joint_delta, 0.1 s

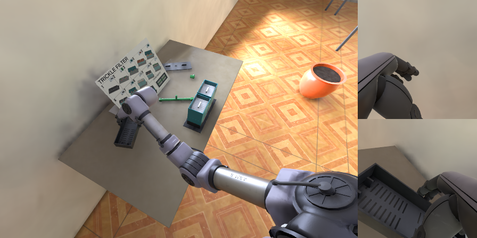R joints 36 -4 75 16 -80 -32, 653 -173 914, 0 0 -100, 82 58 0, 75, tips 14 4 125, 25 93 126, 5 93 125, -12 43 55, -28 40 51. L joints 9 26 129 0 -86 23, 503 408 1071, 29 21 -93, -91 -25 -34, 96, tips 15 12 123, 26 -105 124, 5 -106 125, -16 -106 122, -40 -102 103. Torso joints 477. Base. Head -46 57. Camera 209 -50 1577, 38 -39 -84, -72 -70 0

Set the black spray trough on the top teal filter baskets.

R496497504498497501485t502525499i499489501m500487499r500500500l500500500 L494510503506501508500 B522487461
